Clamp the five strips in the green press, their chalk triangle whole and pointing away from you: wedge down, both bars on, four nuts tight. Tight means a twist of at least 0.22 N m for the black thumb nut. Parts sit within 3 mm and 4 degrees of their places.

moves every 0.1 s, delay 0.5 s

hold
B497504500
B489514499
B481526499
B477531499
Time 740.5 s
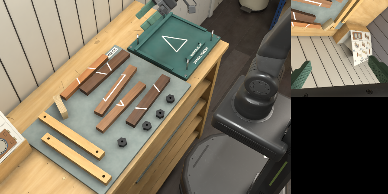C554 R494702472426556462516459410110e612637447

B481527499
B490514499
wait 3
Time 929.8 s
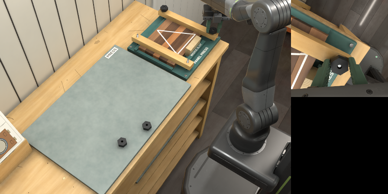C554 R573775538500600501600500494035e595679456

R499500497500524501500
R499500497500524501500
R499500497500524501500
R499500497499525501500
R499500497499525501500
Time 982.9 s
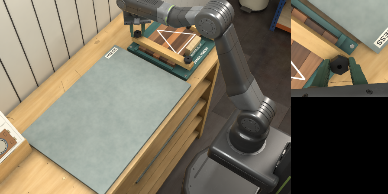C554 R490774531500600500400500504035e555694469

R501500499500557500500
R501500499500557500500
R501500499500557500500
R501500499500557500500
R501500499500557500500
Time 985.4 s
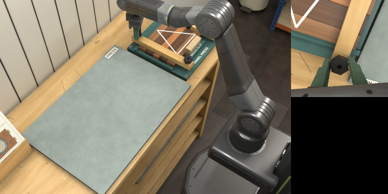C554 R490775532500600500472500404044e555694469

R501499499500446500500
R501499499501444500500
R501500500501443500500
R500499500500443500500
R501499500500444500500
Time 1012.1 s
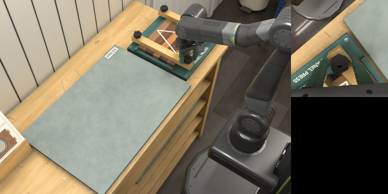C554 R543775495500600500407500463048e603676437

hold
R500499500500514500500
R500499500500529500500
R500499500500543500500
R500499500500552500500
R500499499500556499500
R500499499500557499500
R500499500500557500500
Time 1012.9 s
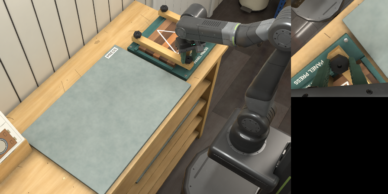C554 R543775495500600500403500477035e603676437

R500499500500557500500
R500499500500557500500
R500499500500557500500
R500499500499557500500
R500499500499558500500
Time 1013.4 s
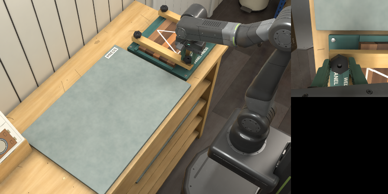C554 R543775495500600500425500566035e603676437

R500500500499558500500
R500500500499556500500
R500499500499550500500
R500499500500541500500
R500499500500524500500
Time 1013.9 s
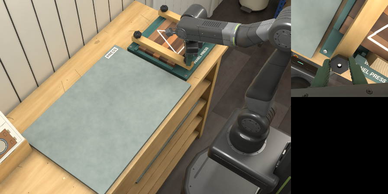C554 R543775495500600500519500598035e603676437

R500499500500509500500
hold
hold
R500499500500510500500
R500499500500519500500
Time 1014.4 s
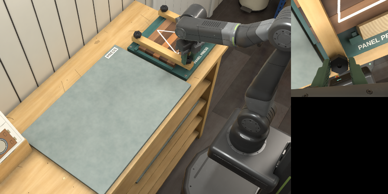C554 R543775495500600500588500548035e603676437

R500499500500524500500
R500499500500525501500
R500499500500524501500
R500499500500523500500
R500499500500518500500
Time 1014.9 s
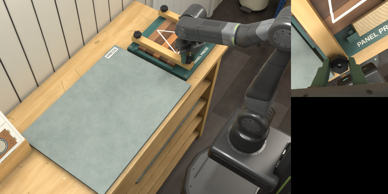C554 R543775495500600500593500537035e602676437

R500499500500512500500
R500499500500509500500
R500499500500509500500
R500499500500509500500
R500499500500509500500
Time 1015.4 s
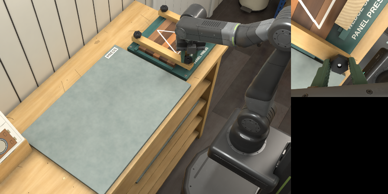C554 R543775495500600500600500496035e602676437

R500499500500509500500
R500499500500509500500
R500499500500509500500
R500500500501510500500
R500500500501510500500
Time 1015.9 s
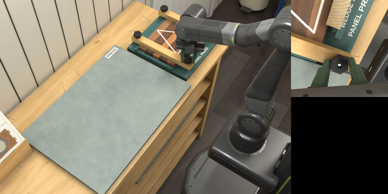C554 R543775495500600499598500481035e602676437

R500500500500509500500
R500500500500509500500
R500500500500510500500
R500500500500510500500
R500500500500510500500
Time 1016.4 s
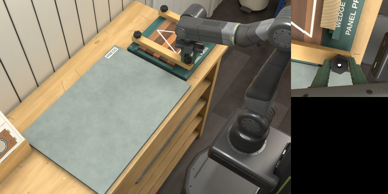C554 R543775495500600500594500467035e602676437

R500500500500510500500
R500500500500510500500
R500500500500515500500
R500500500500521500500
R500500500500496500500
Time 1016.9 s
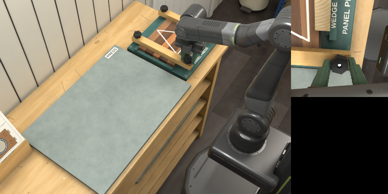C554 R543775495500600500589500454035e602676437

hold
hold
hold
hold
R500500500500499500514
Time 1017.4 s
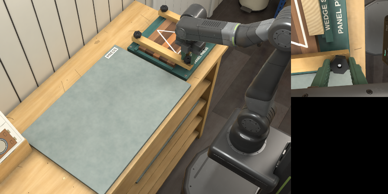C554 R543775495500600500578500437035e602676437

hold
hold
hold
R500500500500499500500
hold
hold
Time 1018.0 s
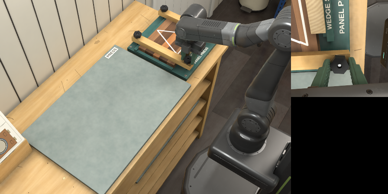C554 R543775495500600500584500445034e602676437

hold
R501488499
R501475499
R502465498500496500500
R504462497500492500500
R508468495500486500500
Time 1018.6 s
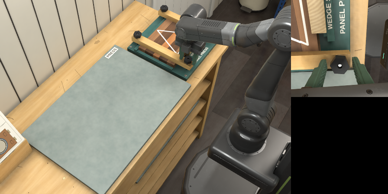C554 R543775495500600500584500446048e602676437

R510478493500481500500
R512485492500479500500
R512487492500478500500
R512488491500478500500
R512489491500478499500
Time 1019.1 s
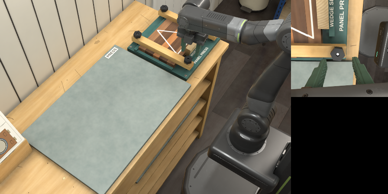C554 R545759494500600500590500457048e610676432

R512489492500479499500
R511489493500480500500
R509490494500484500500
R507493495499488500500
R503497498499493500500
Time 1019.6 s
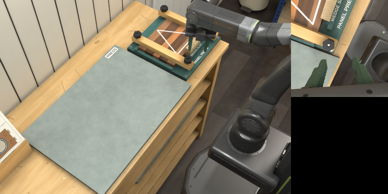C554 R551752489500600500600500496048e618677427

R500499500500498500500
hold
R500500500
hold
hold
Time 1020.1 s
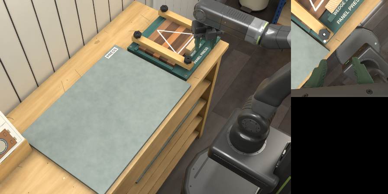C554 R555748486500600500598500522048e623678424

hold
hold
hold
hold
hold
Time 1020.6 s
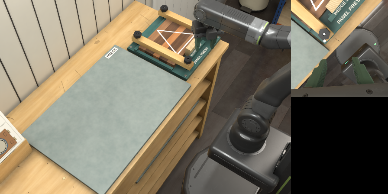C554 R555748486500600500598500522048e623678424

hold
hold
hold
hold
hold
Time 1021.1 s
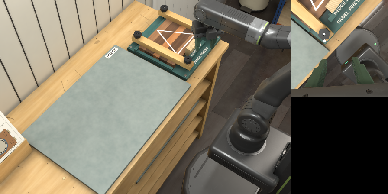C554 R555748486500600500598500522048e623678424

done
